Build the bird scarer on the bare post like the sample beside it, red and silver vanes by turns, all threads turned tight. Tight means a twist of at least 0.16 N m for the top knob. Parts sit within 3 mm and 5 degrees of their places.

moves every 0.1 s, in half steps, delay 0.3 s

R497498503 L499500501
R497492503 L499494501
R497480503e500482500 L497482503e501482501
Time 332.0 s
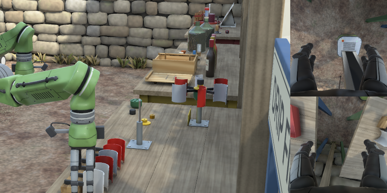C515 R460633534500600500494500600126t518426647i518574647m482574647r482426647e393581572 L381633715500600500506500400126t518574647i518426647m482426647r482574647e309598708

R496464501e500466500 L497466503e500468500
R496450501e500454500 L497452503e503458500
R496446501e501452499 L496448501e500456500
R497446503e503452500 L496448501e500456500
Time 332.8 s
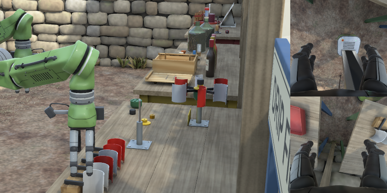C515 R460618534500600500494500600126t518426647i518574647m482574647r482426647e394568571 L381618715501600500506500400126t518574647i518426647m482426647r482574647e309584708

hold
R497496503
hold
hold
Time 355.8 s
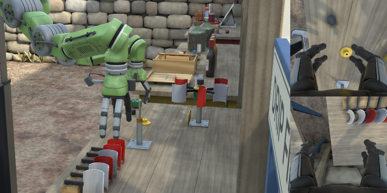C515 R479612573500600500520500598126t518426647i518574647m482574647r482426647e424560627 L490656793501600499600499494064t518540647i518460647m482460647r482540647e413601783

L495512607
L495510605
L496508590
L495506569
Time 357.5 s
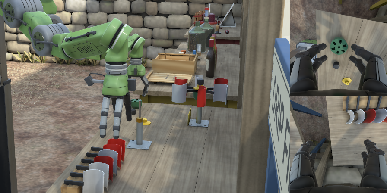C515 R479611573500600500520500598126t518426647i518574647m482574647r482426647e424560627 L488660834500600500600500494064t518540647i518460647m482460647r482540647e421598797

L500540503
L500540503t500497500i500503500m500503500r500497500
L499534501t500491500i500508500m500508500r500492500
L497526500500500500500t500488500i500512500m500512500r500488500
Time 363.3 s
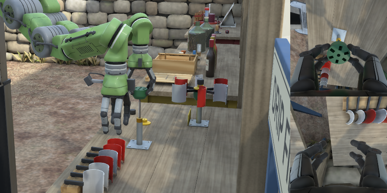C515 R478611573500600500520500598062t518461647i518539647m482539647r482461647e424561627 L494623705499600500600501499042t519529646i518471646m482471646r482529646e433580748

L497538503499500499500i502521494m502522494r502479494
L497548503i502521494m502522494r502479494
L497552503i502521494m502522494r502479494
L497552503i502521494m502522493r502479494
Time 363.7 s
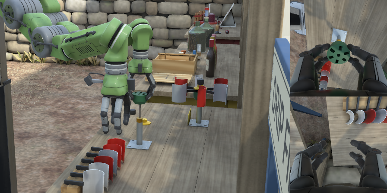C515 R478611573500600500520500598062t518461647i518539647m482539647r482461647e424561627 L494630706499600500600501499042t518529646i518471646m482471646r482529646e432583749

L499544501i502521494m502522493r502479494
L497532503i502521494m502522494r502479494
L497514503i502521494m502522494r502479494
Li502521494m502522494r502479494
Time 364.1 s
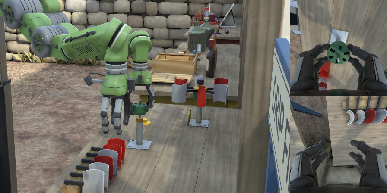C515 R478611573500600500520500598062t518461647i518539647m482539647r482461647e424561627 L494641706500600500600500499042t518529646i518471646m482471646r482529646e431587750

Li502521494m502522493r502479494
Li502521494m502522493r502479494
Li502521494m502522493r502479494
L499500501t500491498i501513497m501513497r501487497
Lt500498500i500502500m500502500r500498500
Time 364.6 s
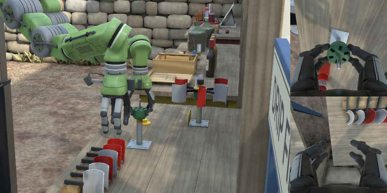C515 R478611573500600500520500598062t518461647i518539647m482539647r482461647e424561627 L494643706500600500600500499042t518529646i518471646m482471646r482529646e431588750

Lt500501500i500499500m500499500r500501500
L497500503t500501500i500499500m500499500r500501500
Lt500502500i500499500m500498500r500502500
Lt500502500i500498500m500498500r500502500
Lt500504500i500496500m500496500r500504500
Li500496500m500497500r500503500
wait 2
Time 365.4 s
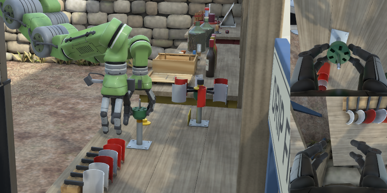C515 R478611573500600500520500598062t518461647i518539647m482539647r482461647e424561627 L494643705500600500600500499049t519533646i518468646m482468646r482532646e431588750

R496500513t500505500i500495500m500495500r500505500 L499490501m500499500r500501500
R491508531t500510500i500490500m500490500r500510500 L499468501
R486518555t500512500i500488500m500488500r500512500 L498446507500494500500t500496500i500504500m500504500r500496500
R480526577499500501500t500512500i500488500m500488500r500512500 L498428518500480500500i500505500
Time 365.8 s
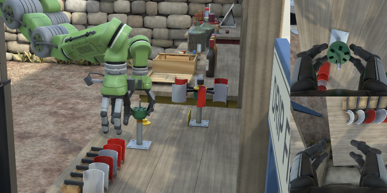C515 R478611573500600500520500598062t518461647i518539647m482539647r482461647e424562628 L494643706500600500600500499055t519535646i518465646m482465646r482535646e431588750

R479532593t500508500i500491500m500491500r500509500 L501434538500466500500t500495500m500505500r500495500
R477534600500500503500t500508498i500489497m500489497r500511497 L503466572500458500500t500495500i500505500m500505500r500496500
R477534597t500501500i500499500m500499500r500501500 L505500595501456501500i500505500m500504500r500496500
R480530583500498503500t500502499i500497499m500497499r500503499 L505518589501464501500t500499500i500502500m500502500r500498500
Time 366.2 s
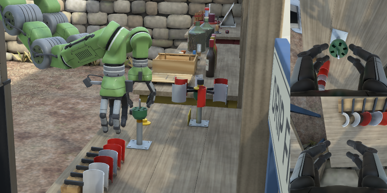C515 R476616585500600499520501598035t518475647i518526647m482526647r482474647e420578638 L494631707500600500600500509048t519532646i518468646m482468646r482532646e431585751

R483526572t500512496i500483494m500483494r500517494 L504524576501472501500t500494499i500509498m500509498r500491498
R483524569t500502501i500498501m500498501r500502501 L504526574500474500500t500498500i500501500m500502500r500498500
R479532582t500508497i500488496m500488496r500512496 L504532585500470500500t500495499i500508499m500508499r500493499
R477536594500500503500t500495502i500508503m500508503r500492503 L505536601501466499500t500502501i500498501m500497501r500502501
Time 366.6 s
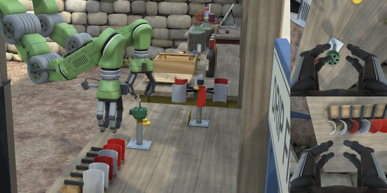C515 R472623604499600498520502598024t518480646i518520646m482520646r482480646e414589649 L496631725500600500593500537040t519528646i518472646m482472646r482528646e428588760

R477536600 L505538609501464499500
R478536601500500503500 L505538609500464500500i500496501m500496501
R478536601e461532552 L505538606500464500500e495530535
R478536599e464530546 L505538603500464500500e498528532
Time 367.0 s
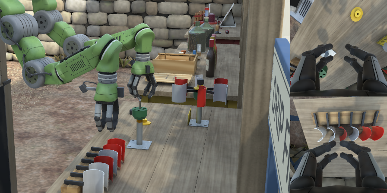C515 R467631622498600498520503598012t518485645i518513644m482513644r482487644e405596662 L497638744500600500582500557032t519525646i518477646m482476646r482524646e424591769

R478538596501498501500e464532543 L507536602503464500500e499520531
R477540594500498503500e465530539 L505532592503466500500e504518527
R479540590e468528533 L503524572501474499500e504516521
R482540579501500501500e471524525 L502516548501484499500e503510514
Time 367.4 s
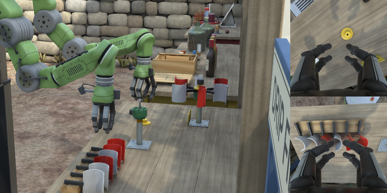C515 R463639643497600497520503598022t518482646i518519646m482519646r482481646e396603672 L498647767500600499564501577037t519527647i518474647m482474647r482526646e422596776

R488542551 L500506523501492499500
R493538521e487506507
R499520504
hold
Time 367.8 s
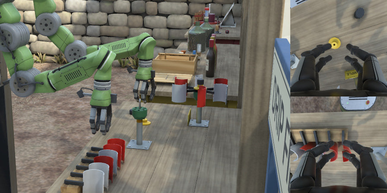C515 R459648661495600497519504598022t518481646i518519646m482519646r482481646e389609678 L499652781500600500550500587037t519527647i518474647m482474647r482526646e423599779

hold
R497498500
hold
hold
